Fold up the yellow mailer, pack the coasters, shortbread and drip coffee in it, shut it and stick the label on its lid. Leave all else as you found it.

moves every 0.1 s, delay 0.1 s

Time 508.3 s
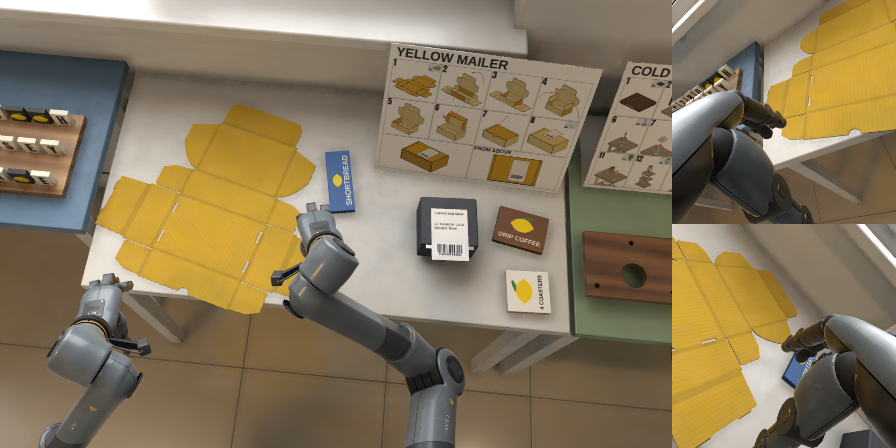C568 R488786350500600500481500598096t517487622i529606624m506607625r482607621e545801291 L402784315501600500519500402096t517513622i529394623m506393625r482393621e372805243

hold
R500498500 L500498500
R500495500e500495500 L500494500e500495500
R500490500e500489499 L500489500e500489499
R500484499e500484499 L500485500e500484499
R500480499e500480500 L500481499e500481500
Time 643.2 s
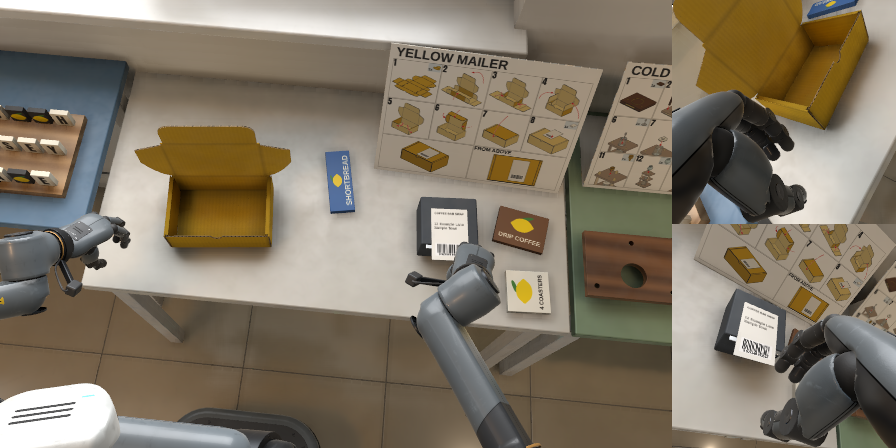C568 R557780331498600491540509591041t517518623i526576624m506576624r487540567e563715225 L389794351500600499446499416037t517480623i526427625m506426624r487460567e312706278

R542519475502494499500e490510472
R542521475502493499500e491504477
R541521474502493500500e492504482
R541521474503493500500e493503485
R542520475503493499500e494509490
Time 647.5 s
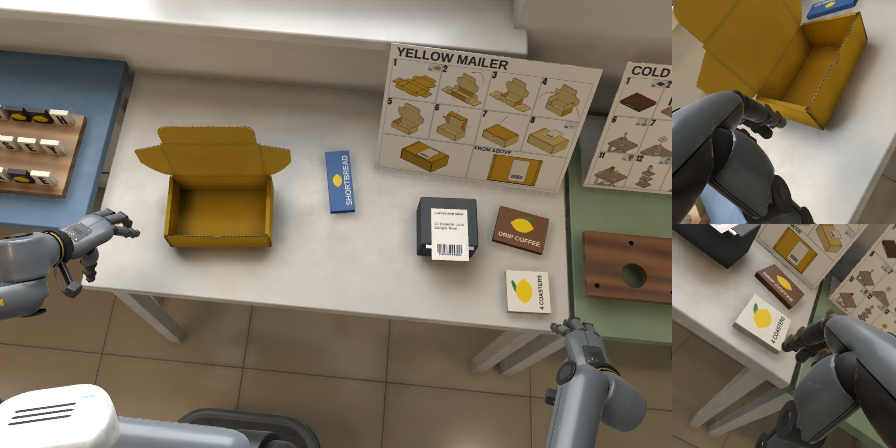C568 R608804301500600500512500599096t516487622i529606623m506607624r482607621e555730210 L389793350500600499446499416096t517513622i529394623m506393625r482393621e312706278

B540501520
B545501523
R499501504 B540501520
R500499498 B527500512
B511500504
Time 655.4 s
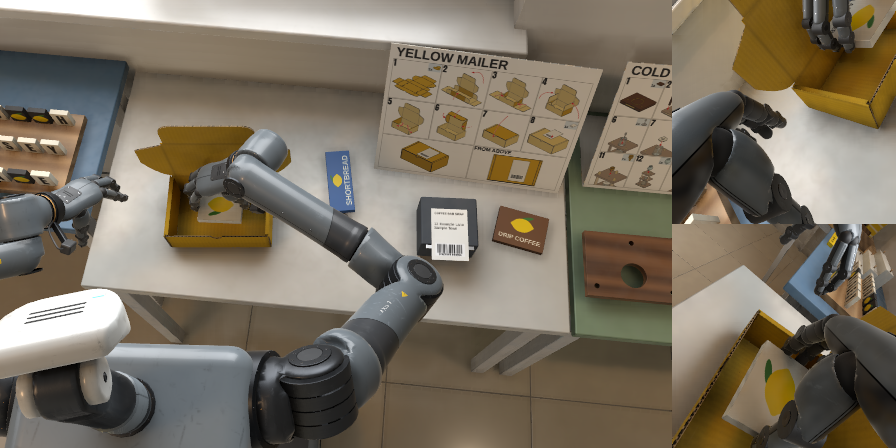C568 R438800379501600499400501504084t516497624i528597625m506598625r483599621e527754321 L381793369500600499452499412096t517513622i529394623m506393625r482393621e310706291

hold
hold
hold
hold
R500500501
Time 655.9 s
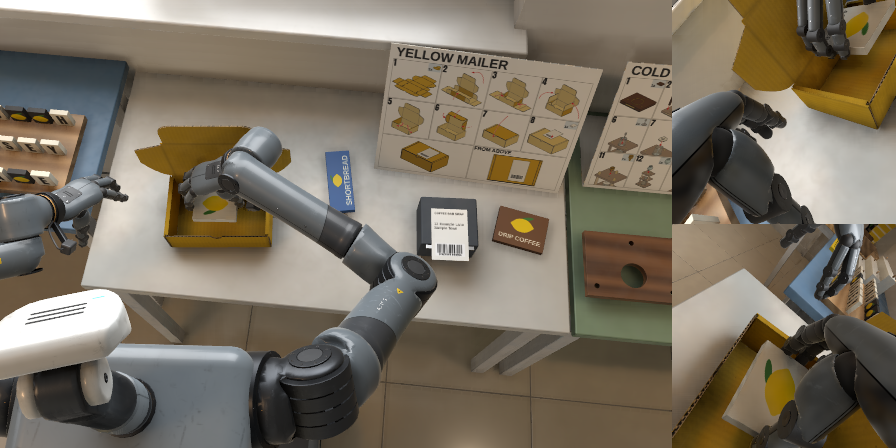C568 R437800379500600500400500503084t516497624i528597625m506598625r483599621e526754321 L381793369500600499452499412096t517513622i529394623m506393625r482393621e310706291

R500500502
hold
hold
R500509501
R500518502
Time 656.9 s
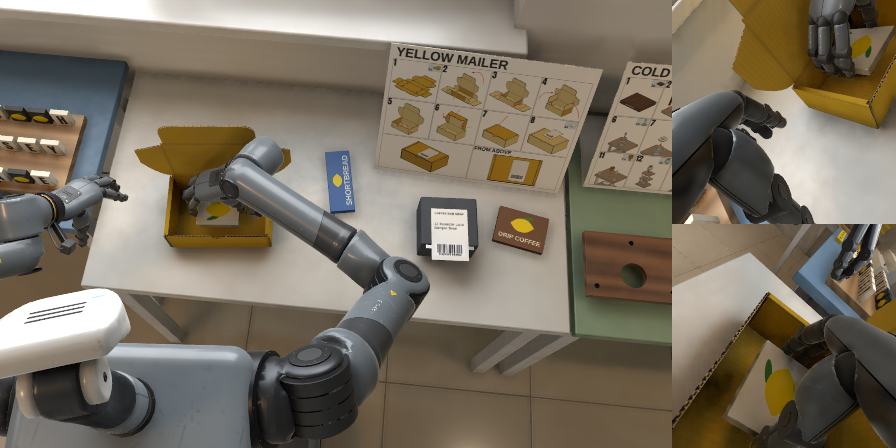C568 R437812380500600499400500503084t516497624i528597625m506598625r483599621e524758320 L381793369500600499452499412096t517513622i529394623m506393625r482393621e310706291

R500516500
R500513500
R500509500501500500500
R500505499
hold
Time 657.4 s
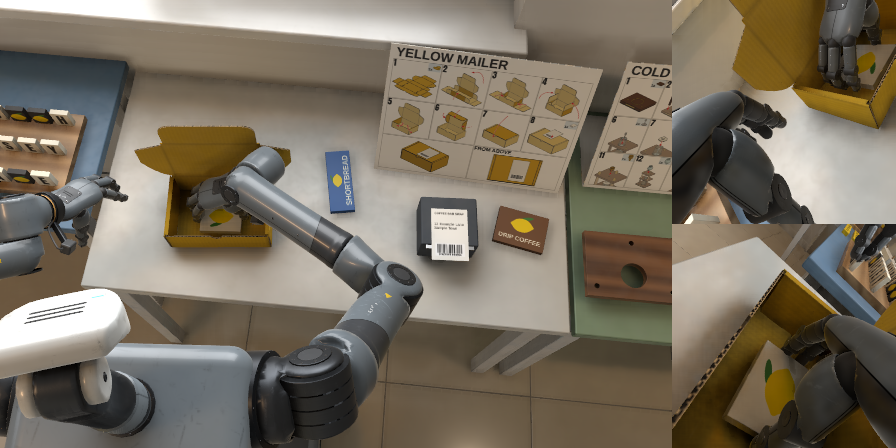C568 R437821381500600500400500503084t516497624i528597625m506598625r483599621e521760319 L381793369500600499452499412096t517513622i529394623m506393625r482393621e310706291

Rt502520501i500488502r499497501
hold
Rt501515501i500491501m500496500r500498500
Rt500505501i500497500m500499500r500499500
Rt499499500i500501500m500501500r500501500
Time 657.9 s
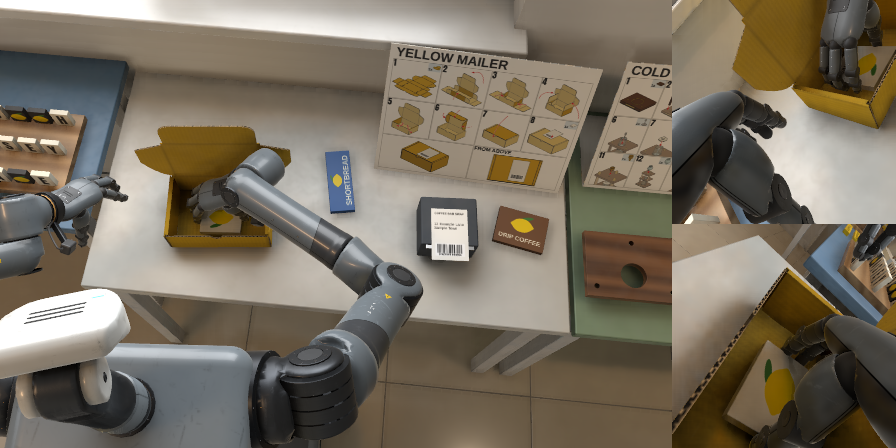C568 R437821380500600500400500503084t517497624i528597625m506598625r483599621e521761319 L381793369500600499452499412096t517513622i529394623m506393625r482393621e310706291

Rt499499500m500501500r500502500
Rt500499500i500502500m500502500r500502500
Rt500499500i500502500m500503500r500503500
Rt500496499i500503500m500506500r500505500
Rt500495499i500504500m500504500r500503500
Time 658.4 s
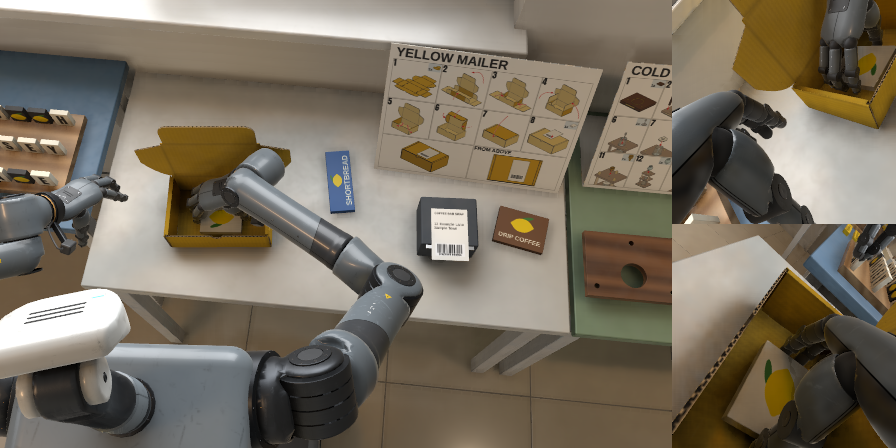C568 R437821380500600500400500503090t516494623i528600624m506601625r483601621e522761319 L381793369500600499452499412096t517513622i529394623m506393625r482393621e310706291

hold
Rt501498500
hold
hold
hold
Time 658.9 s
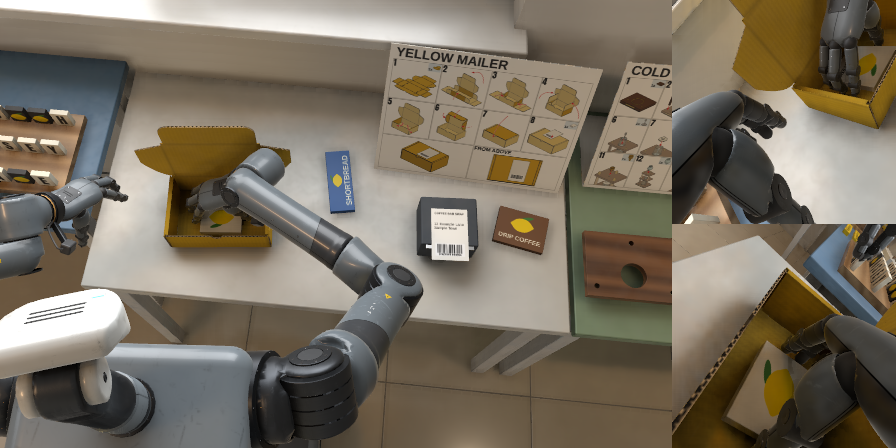C568 R437821380500600500400500503096t517489622i529604624m506605625r482604621e522760319 L381793369500600499452499412096t517513622i529394623m506393625r482393621e310706291

hold
R500498500
R500486500
R500473500
R501467500
R501467500
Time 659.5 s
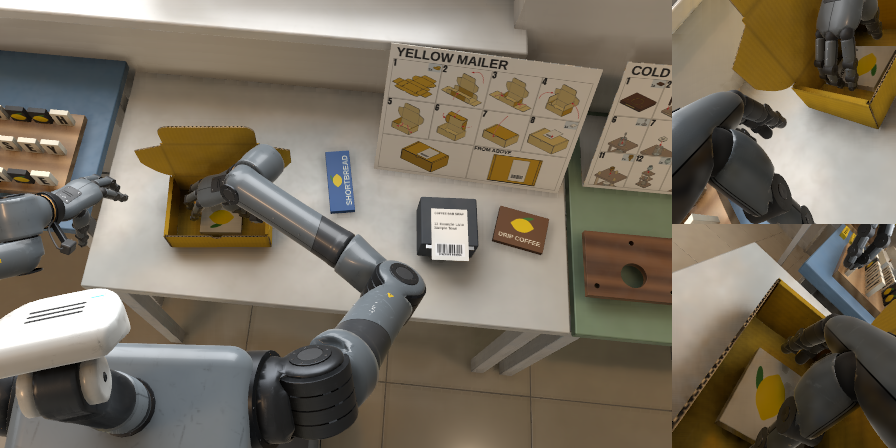C568 R437815380500600500400500503096t517489623i529604624m506605625r482604621e523759319 L381793369500600499452499412096t517513622i529394623m506393625r482393621e310706291

R504470500
R511473499
R525482497501499500500
R540491495
R547496494501499500500
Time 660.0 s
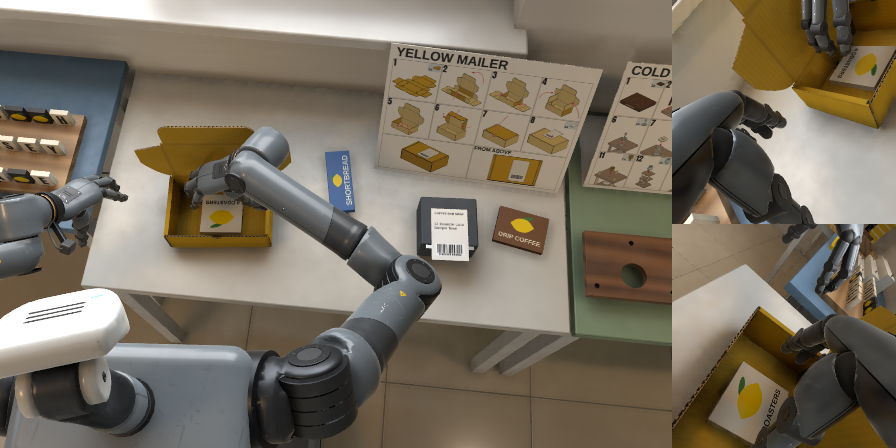C568 R442800380500600502400500502096t517489623i529604624m506605625r482604621e530754319 L381793369500600499452499412096t517513622i529394623m506393625r482393621e310706291

R549497495502498500500
R549497495502498499500
R549497496502498499500
R549498498502498500500
R550499501502499500500
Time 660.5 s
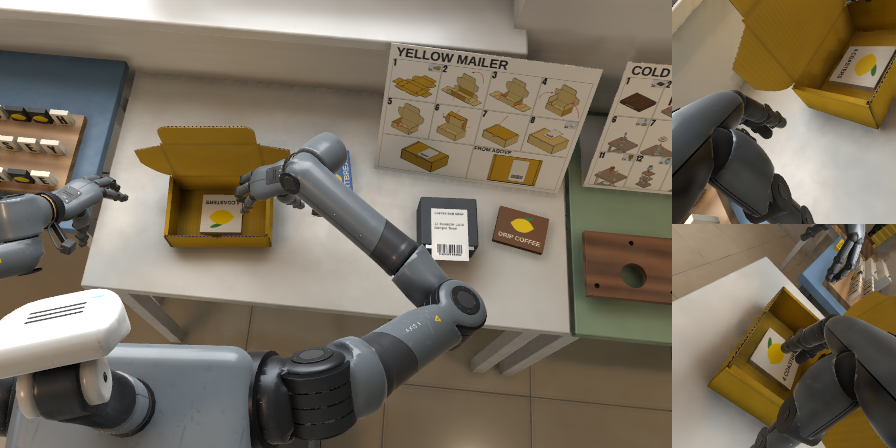C568 R469798377500600506400500499096t517489623i529604624m506605625r482604621e546748306 L381793369500600499452499412096t517513622i529394623m506393625r482393621e310706291

R550500503502499500500
R548500505502498499500
R543501510502498499500
R536504518501498500500
R524508531501498500500
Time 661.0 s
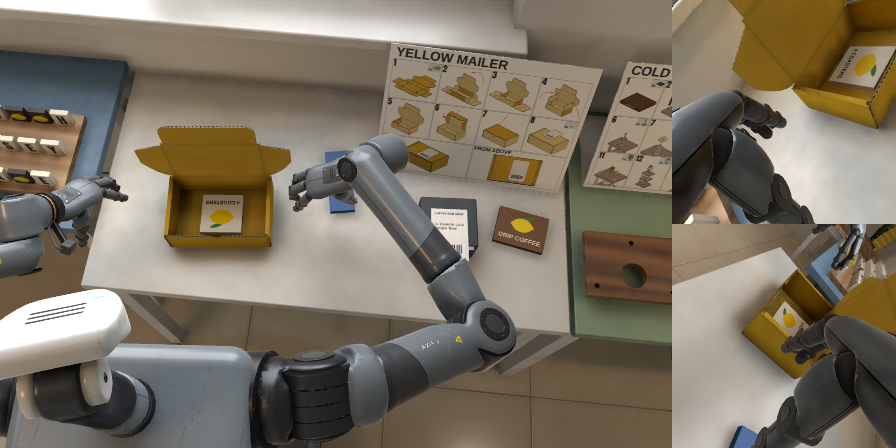C568 R496797380499599510400500496096t517489623i529604624m506605625r482604621e553742298 L381793369500600499452499412096t517513622i529394623m506393625r482393621e310706291

R513510542501498499500
R508512547501498499500
R507511545
R504506527501499499500
R501501508
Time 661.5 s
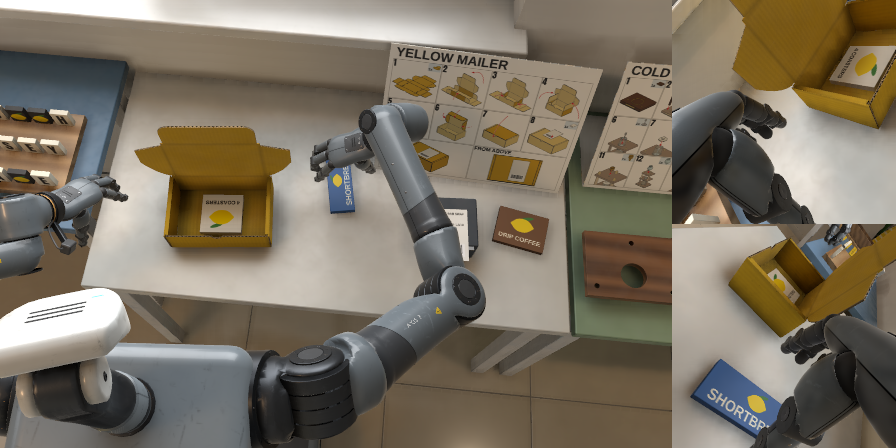C568 R504803401498599511400499492096t517489623i529604624m506605625r482604621e542745315 L381793369500600499452499412096t517513622i529394623m506393625r482393621e310706291

hold
hold
hold
hold
R497514498t500505501i499494501m500495500r500496500
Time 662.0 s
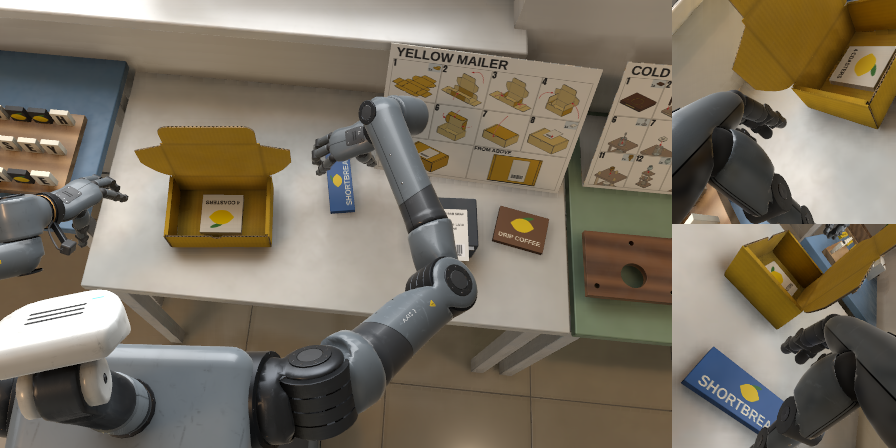C568 R504803403499599512400500492096t517489623i529604624m506605625r482604621e540745317 L381793369500600499452499412096t517513622i529394623m506393625r482393621e310706291

R494528495
R494531494i499495500m500495500r500496500
R495527495t500505500i500497500m500495500r500496500
R498522498500501500500i500497500m500495500r500496500
R499518499t500505501i500499500m500499500r500496500
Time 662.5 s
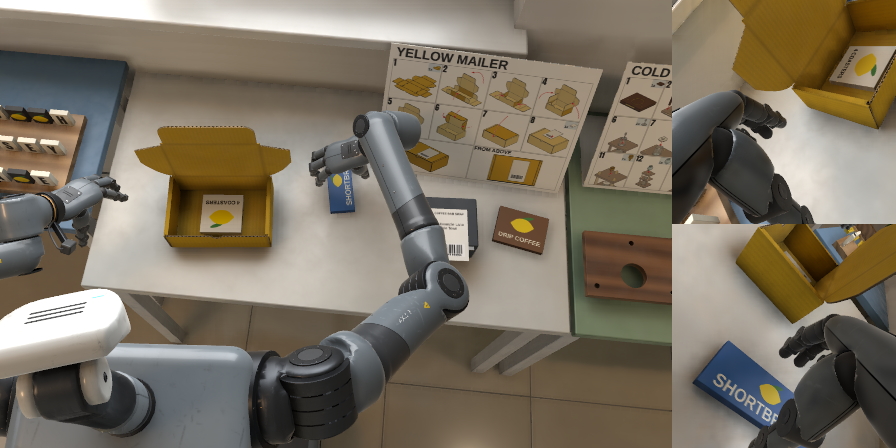C568 R502815401499599512400500492086t517495624i528597625m506599625r483599621e538749316 L381793369500600499452499412096t517513622i529394623m506393625r482393621e310706291

R500513500t499501500i500499500m500498500r500499500
R500510500t500505501i500499500r500498500
R500505500t500512501i500494501m500496500r500499500
Rt500499500i500499500m500499500
Rt500501500i500498500m500499500
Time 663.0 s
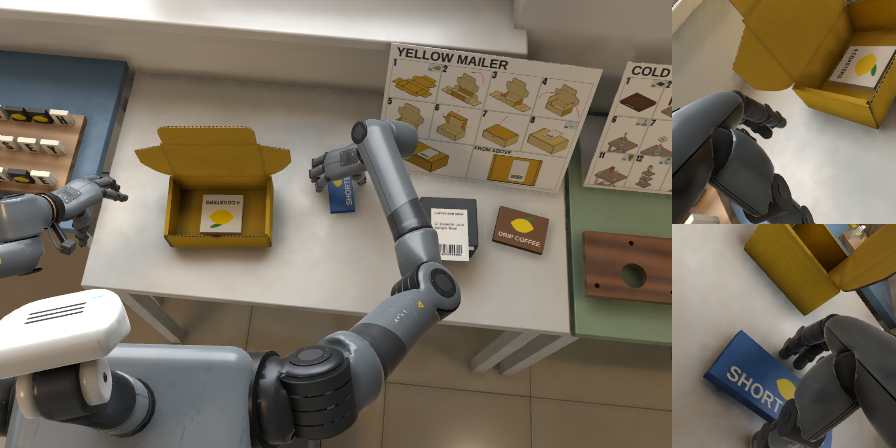C568 R502822401499599512400500492076t517502625i528595625m506595625r483595621e535752316 L381793369500600499452499412096t517513622i529394623m506393625r482393621e310706291

Rt500493498i500501499m500501500
Rt500497499i500499500m500497500r500498500
Rt500501499i500496500m500495500r500495500
Rt500505500i499494500
Rm500495500r500495500
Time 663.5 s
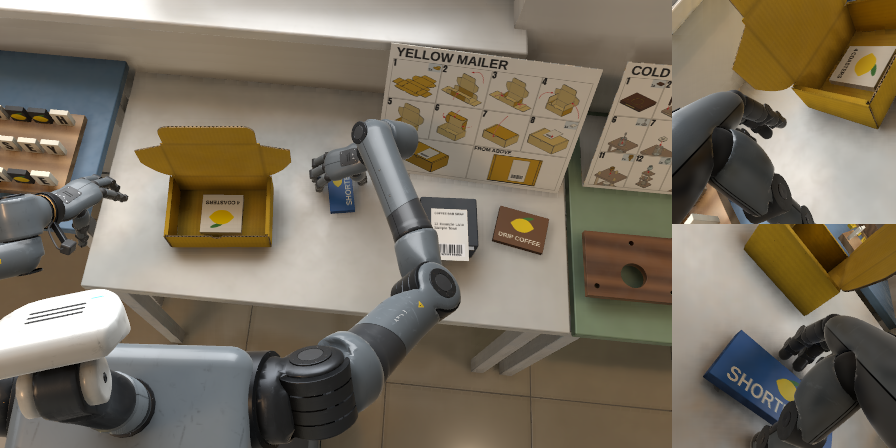C568 R502822401498599512400499492076t517500624i528594625m506592625r483593621e535752316 L381793369500600499452499412096t517513622i529394623m506393625r482393621e310706291

Rt500505500i499494500m500495500r500495500
Rt500505500i499494500m500495500r500495500
Rt500505500i499494500m500495500r500495500
Rt500505500i499494500m500495500r500495500
Rt500504500i499493500m500495500r500495500
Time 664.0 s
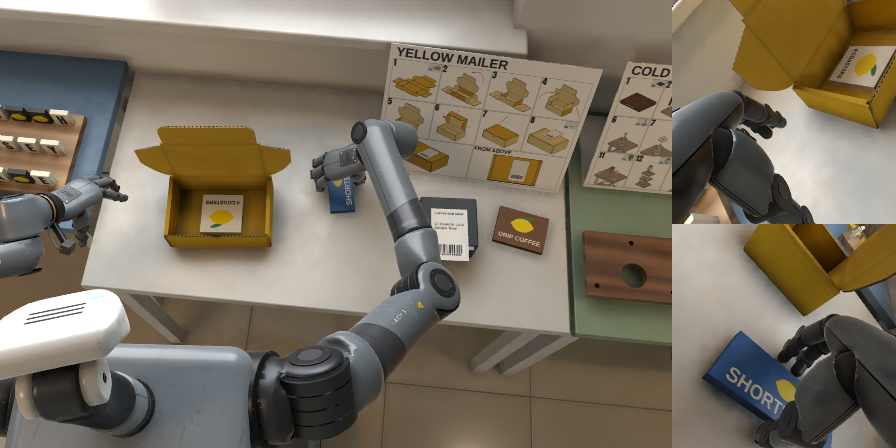C568 R502822401498599512400499492062t517508624i527589624m506584625r484586621e535752316 L381793369500600499452499412096t517513622i529394623m506393625r482393621e310706291

Rt500504500m500495500r500495500
Rt500504500i499494501m500495500r500495500
Rt500499500i499494501m500500499r500495500
Rm500501500r500495500
Ri500496500r500498500
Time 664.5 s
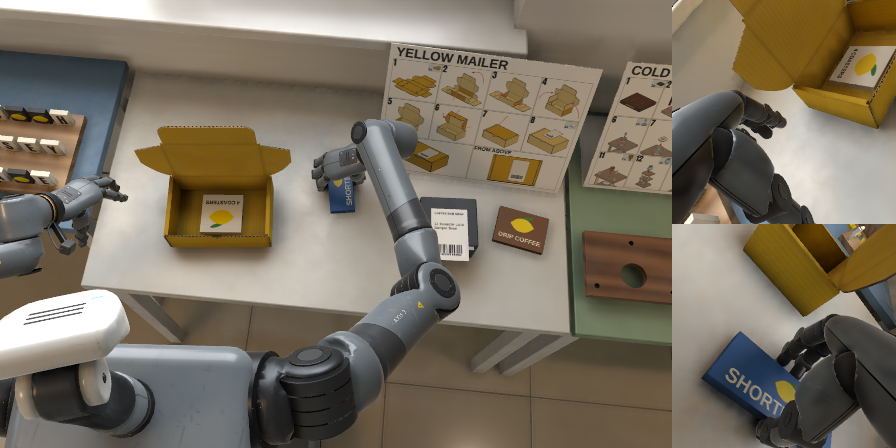C568 R501821401498599512400499492055t517510624i527585625m506579625r485579621e535752316 L381793369500600499452499412096t517513622i529394623m506393625r482393621e310706291

Rr500501500
Rt500501500i500496500r500501500
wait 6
Rt500507500i500497500m500498500r500499500
Rt501515499i500493499m500496499r500498500
R502501500t501520498i499490499m500494499r500497499e503497500
R502491499e507494499
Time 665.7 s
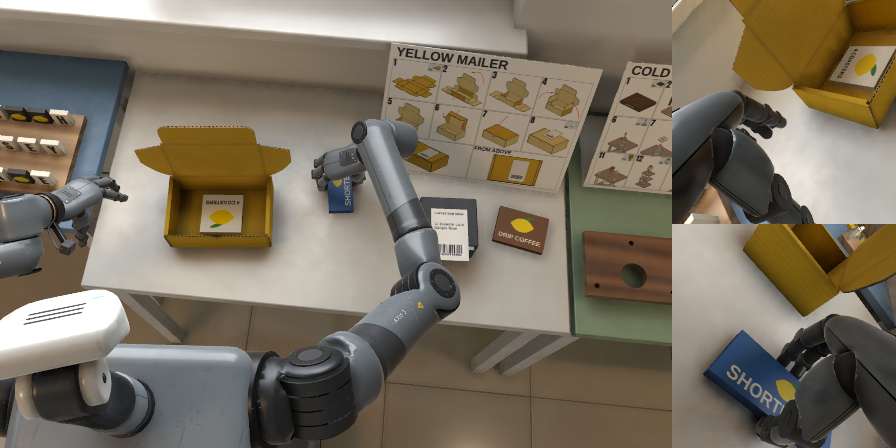C568 R502821401498599512400499492051t517513624i527581625m506580625r485578621e535752316 L381793369500600499452499412096t517513622i529394623m506393625r482393621e310706291

R501479498t500518497i499490499m500491498r500496499
R501469492500504500500t500518497m500490498
R502465484500508500500
R502463478500512500500
R500466473500515500500
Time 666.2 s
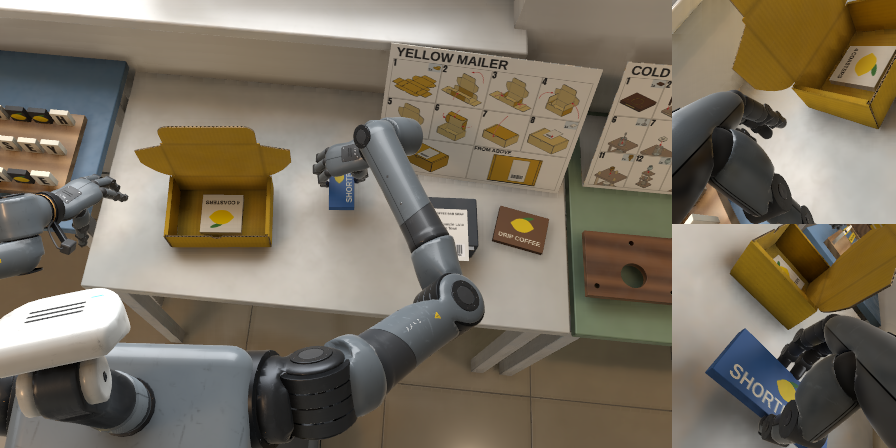C568 R503807396500599512400500501050t517514623i527580624m506580625r485576620e544748310 L381793369500600499452499412096t517513622i529394623m506393625r482393621e310706291

R495477472500516501500
R490488474500517501500
R487493474499518500500
R486495474499518500500e513489474
R486495475500517501500
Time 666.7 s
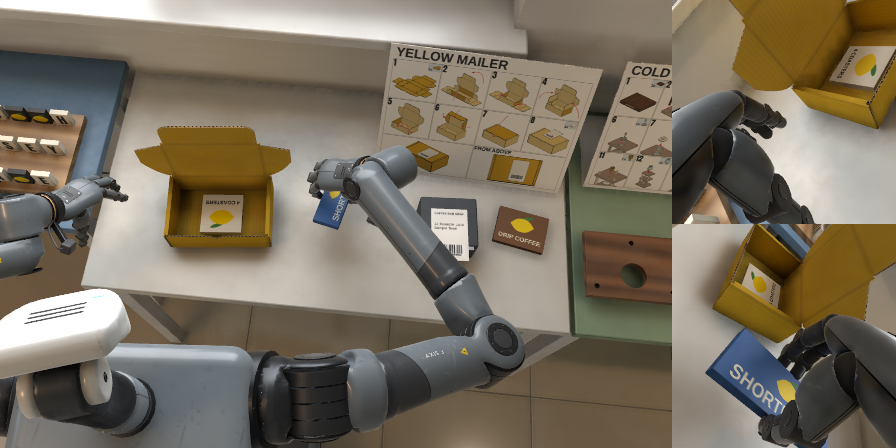C568 R499798382505599511406501533050t517514623i527580624m506580625r485576620e556742292 L381793369500600499452499412096t517513622i529394623m506393625r482393621e310706291

R485496476500517501500
R483497480500518500500
R479498486500518500500
R475499493500518501500t502519497
R472500499500518500500
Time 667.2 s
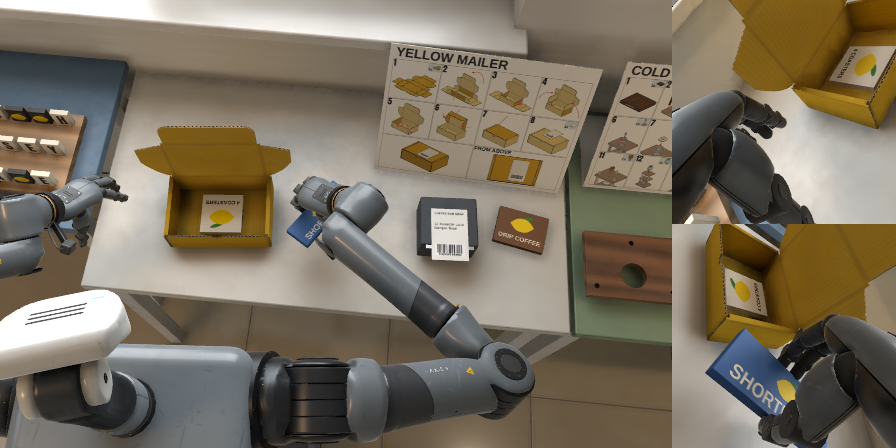C568 R489796371508599510422500563050t517514623i527580624m506580625r485576620e558742281 L381793369500600499452499412096t517513622i529394623m506393625r482393621e310706291

R470500503500518500500
R468500504500517500500
R468501504500517500500
R469501505500518500500
R469501504500518500500
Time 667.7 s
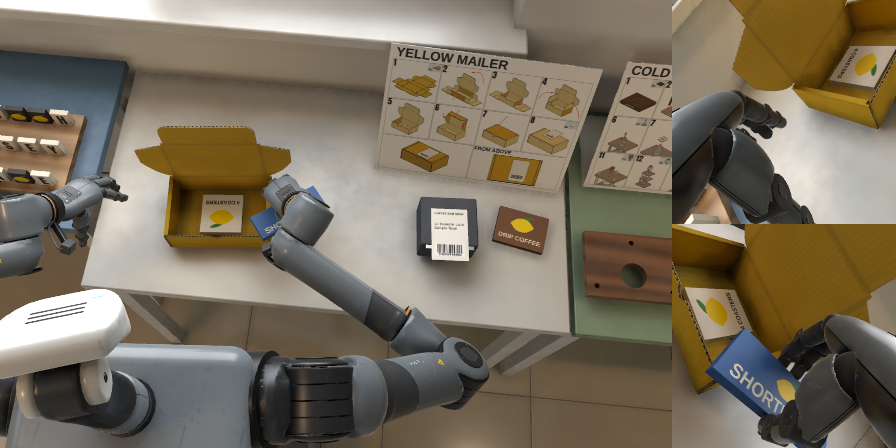C568 R472797373510599506448500586050t517514623i527580624m506580625r485576620e546760286 L381793369500600499452499412096t517513622i529394623m506393625r482393621e310706291

R468501504500518500500
R468501505500517500500
R467502506500517500500
R463503508501516500500
R460504511501514500500
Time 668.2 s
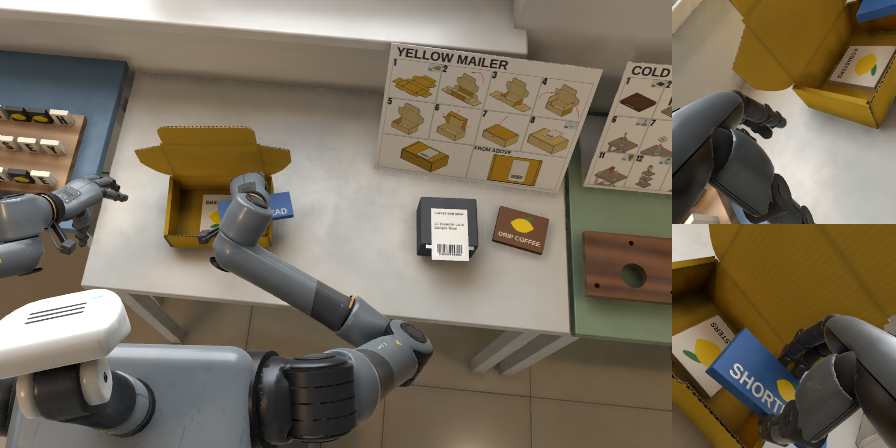C568 R454798375512599502480500598050t517514623i527580624m506580625r485576620e526772297 L381793369500600499452499412096t517513622i529394623m506393625r482393621e310706291

R457505513500513500500
R459505513500511500500
R474502508500506500500
R492500502500502500500
hold
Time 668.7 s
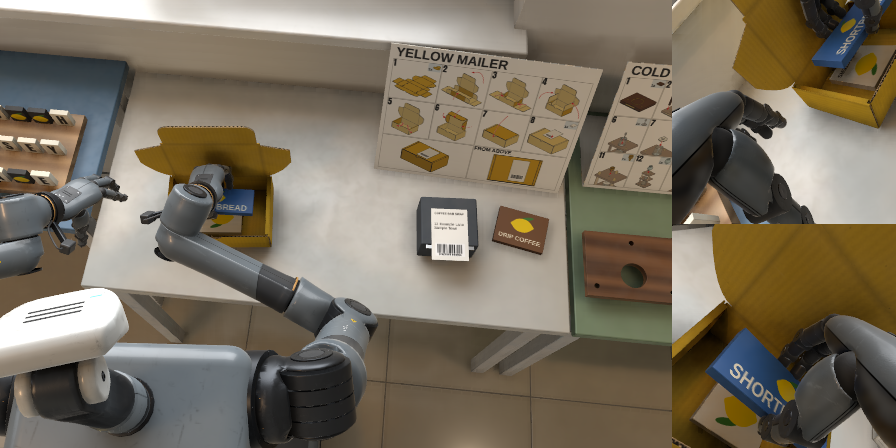C568 R435800381512599500499500600050t517514623i527580624m506580625r485576620e503776308 L381794369500600499452499412096t517513622i529394623m506393625r482393621e310706291

hold
hold
hold
R498507499500497500500
R497515498500494500500e508499498
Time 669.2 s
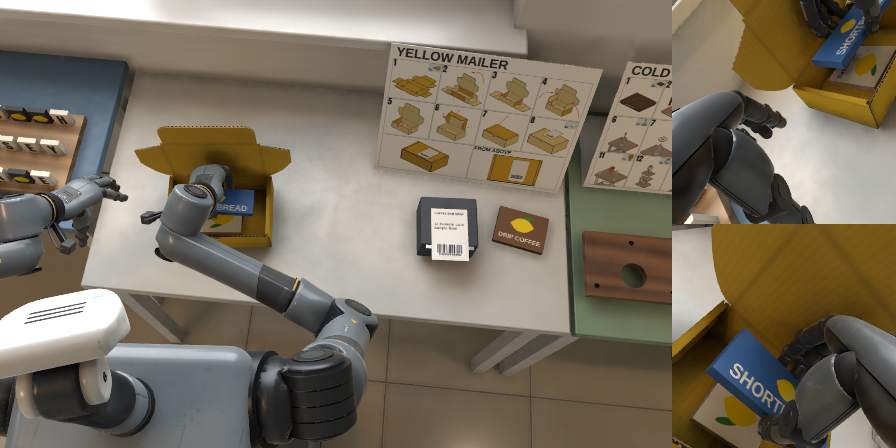C568 R436801381512599500499500600050t517514623i527580624m506580625r485576620e503776307 L381793369500600499452499412096t517513622i529394623m506393625r482393621e310706291

R498522498500495500500
R499525500500497500500
R500525500500498500500
R500522499
R501517499
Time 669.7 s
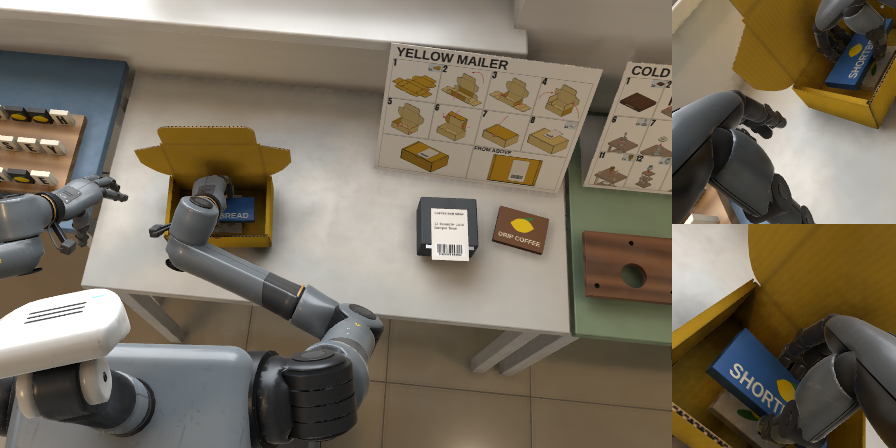C568 R435813380513599501491500600050t517514623i527580624m506580625r485576620e506776305 L381793369500600499452499412096t517513622i529394623m506393625r482393621e310706291

R500512500
R500506500
Ri500491499r500500501
hold
hold
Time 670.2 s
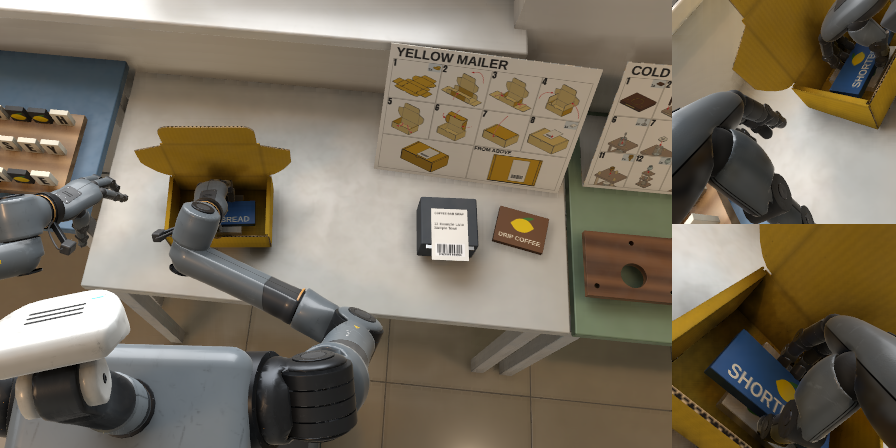C568 R435817380513599502491499600050t518514623i527580624m506580625r485575620e506777304 L381793369500600499452499412096t517513622i529394623m506393625r482393621e310706291

R500500500500500500500
hold
hold
hold
R500500500500500500500
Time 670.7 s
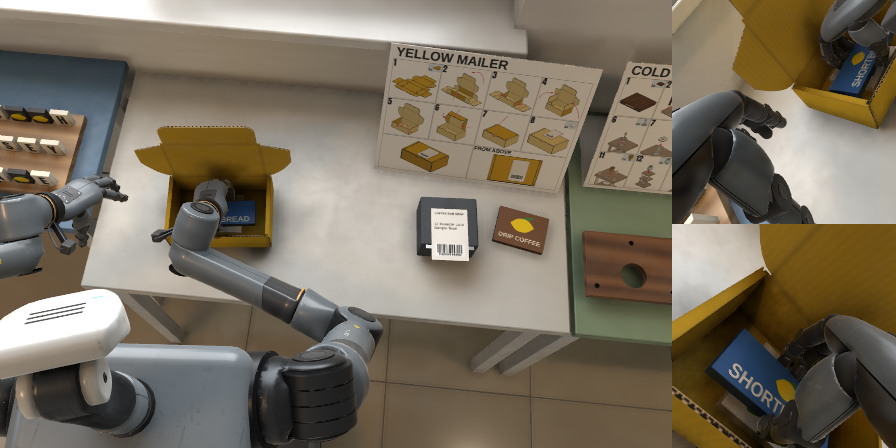C568 R435817380513599502492499600050t518514623i527580624m506580625r485575620e506777304 L381793369500600499452499412096t517513622i529394623m506393625r482393621e310706291

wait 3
Rt500513498i500494499m500493498
Rt500504500i500498500m500498500
Rt500499500i500501500m500501500r500501500
Rt500499500i500502500m500502500r500502500
Rt500499500i500502500m500502500r500503500
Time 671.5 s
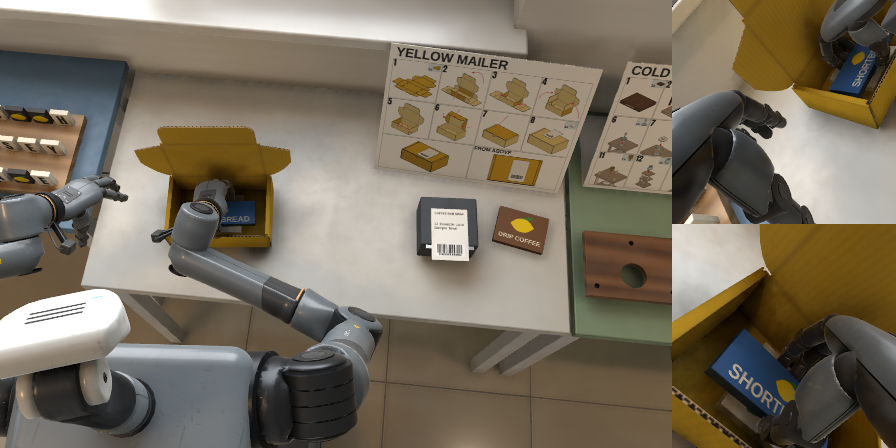C568 R435817381514599502492499600052t517512624i527581625m506580625r485575620e506777304 L381793369500600499452499412096t517513622i529394623m506393625r482393621e310706291

Rt500498500i500502500m500502500r500503500
Rt500494500i501505500m500506500r499508500
Rr499509500
Rt500497500i500503500
Rm500501499
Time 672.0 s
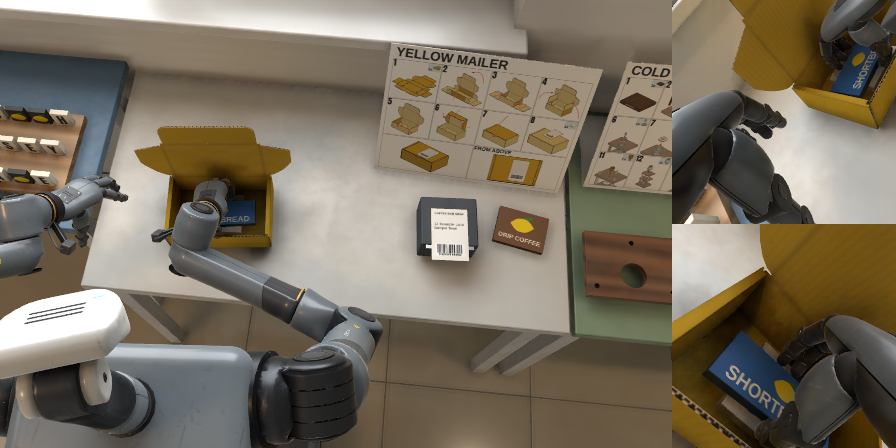C568 R435817381513599502491499600063t517507624i527586624m506586625r484583621e506777304 L381793369500600499452499412096t517513622i529394623m506393625r482393621e310706291

R500497500
R501487500499500501500
R501476500
R500470499
R502469499r500501501
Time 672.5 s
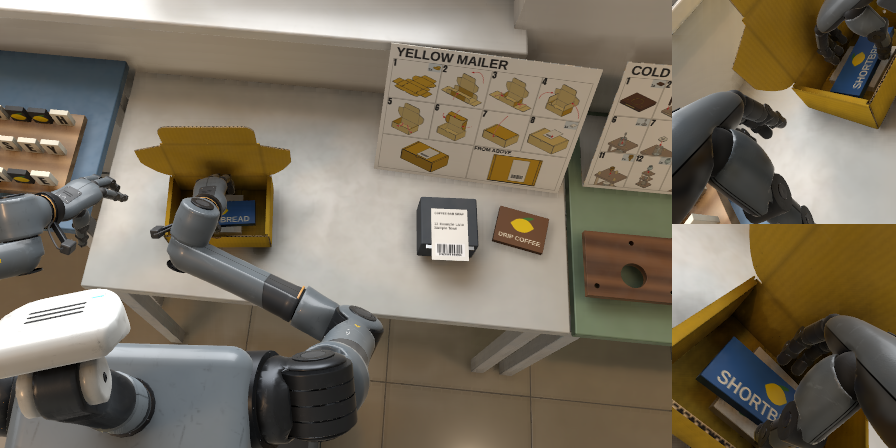C568 R435812380512599501491500600064t517507624i527587624m506587624r484587620e506776305 L381793369500600499452499412096t517513622i529394623m506393625r482393621e310706291

R511474496500501501500
R523481492500502501500
R535487488500503502500e526500484
R543491485500504502500e532500478
R544493484499504502500e532499473
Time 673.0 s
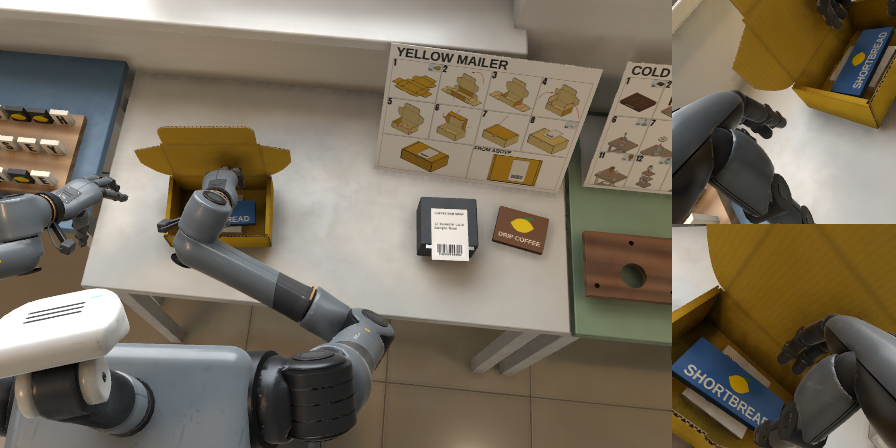C568 R444799377510599501494499600064t517507624i527587624m506587624r484588621e512776302 L381793369500600499452499412096t517513622i529394623m506393625r482393621e310706291

R544494484499504502500e530497471
R544494485500504502500e530495469
R540494486500504502500e526494471
R524496491
hold
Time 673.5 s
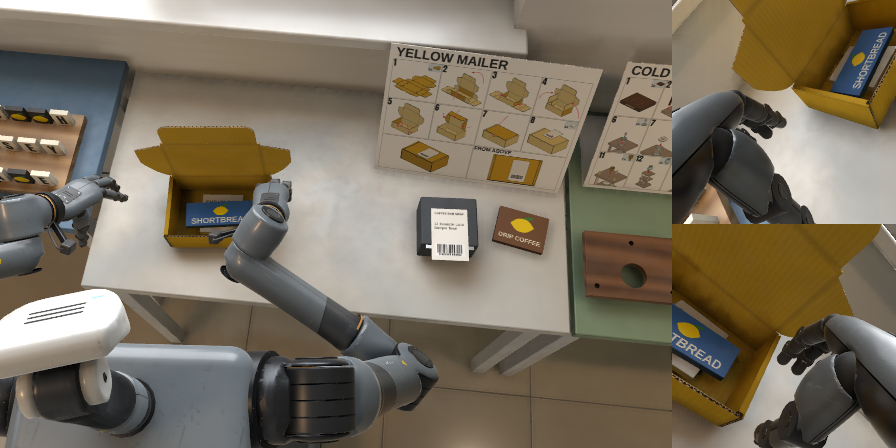C568 R468795369505600501502499600064t517507624i527587624m506587624r484588621e529774285 L381793369500600499452499412096t517513622i529394623m506393625r482393621e310706291

hold
hold
hold
hold
hold
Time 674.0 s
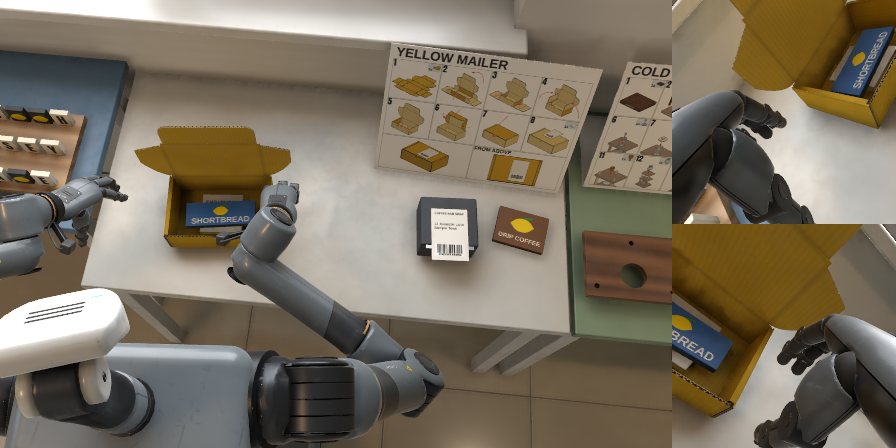C568 R470795368506600500502500600064t517507624i527587624m506587624r484588621e530774284 L381793369500600499452499412096t517513622i529394623m506393625r482393621e310706291

R500500499
hold
hold
R504500500
R522501502500502501500t500494500i501506500m500506500r500505500
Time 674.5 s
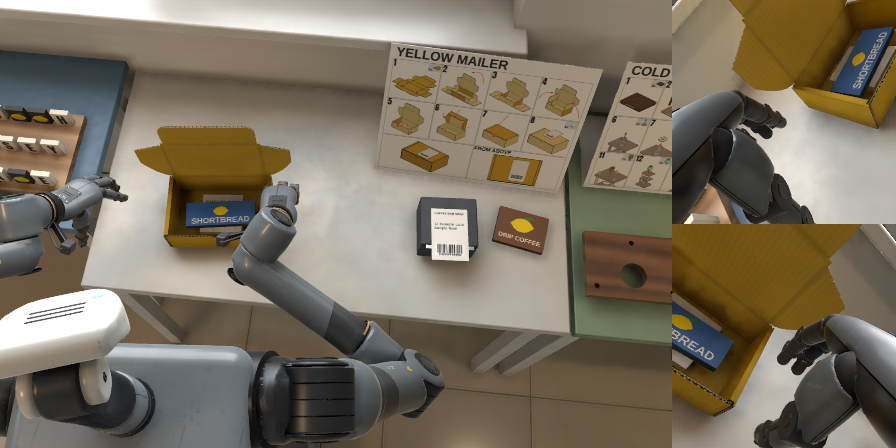C568 R470795368506600500502500600064t517507624i527587624m506587624r484588621e531774284 L381793369500600499452499412096t517513622i529394623m506393625r482393621e310706291

R540503504500504501500t500489500i501511500m500511500r499511500
R550503503500504501500t500484499i501513500m500516500r499515500
R553502501500504501500t500485498i501511500m500515500r499515499
R554500498500504501500
R553499495500504501500t500496499i501505499e520480470
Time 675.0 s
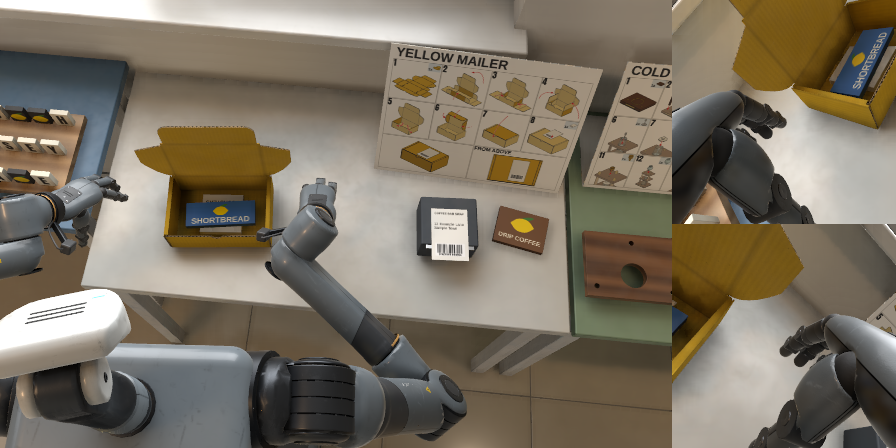C568 R491796369504600500508500600094t517491623i529601625m506603624r482603621e539769273 L381793369500600499452499412096t517513622i529394623m506393625r482393621e310706291

R553497492501504501500r500501500
R552496489501504501500
R550495485500504500500
R549494484500504500500
R547495487500504501500
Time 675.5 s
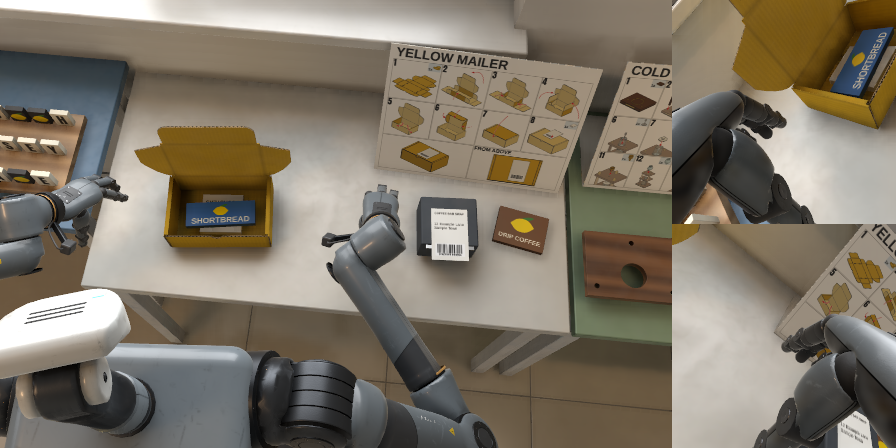C568 R520794364501600500515500599096t517487622i529606624m506607624r482607621e548758255 L381793369500600499452499412096t517513622i529394623m506393625r482393621e310706291

R548496492500504500500
R549499498500503500500
R550501503500503500500
R551502505500503499500
R550503506500502499500
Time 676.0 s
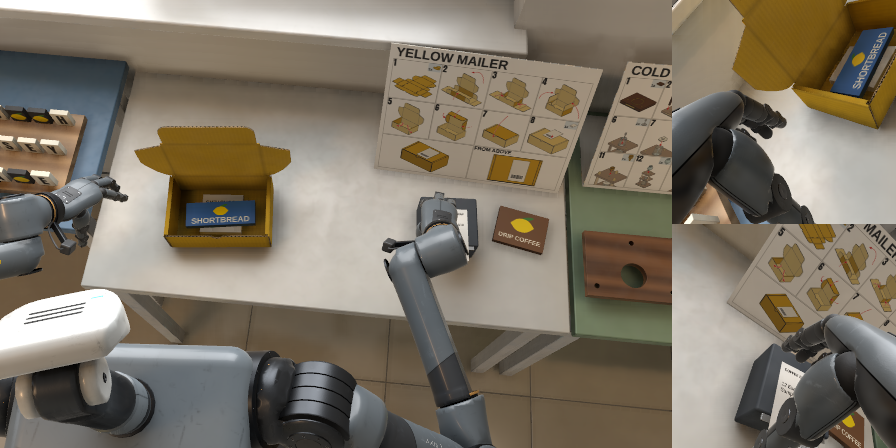C568 R547793361500600500521500598096t517487622i529606624m506607624r482607621e550751247 L381793369500600499452499412096t517513622i529394623m506393625r482393621e310706291

R550503506500502500500
R550502506500503500500
R550504506500503499500
R549507507500502499500
R547512509500502499500
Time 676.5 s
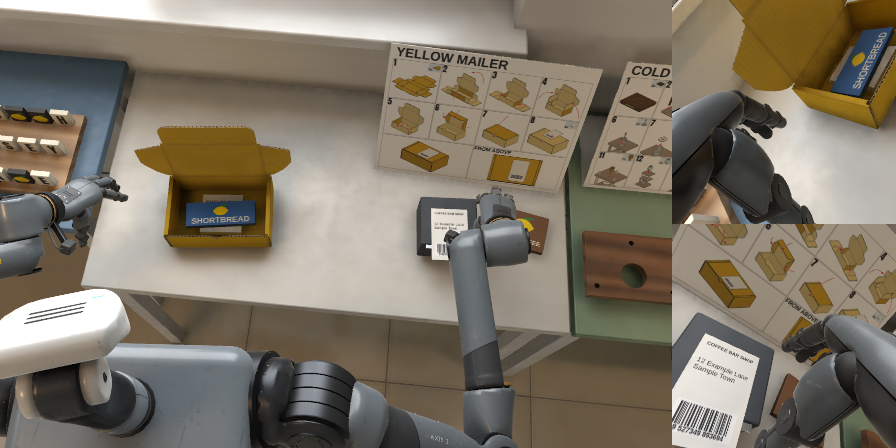C568 R574794364500600500526500597096t517487622i529606623m506607624r482607621e554748252 L381793369500600499452499412096t517513622i529394623m506393625r482393621e310706291

R546516510
R545519510
R542518510501501500500
R525511506
R508504502500501499500
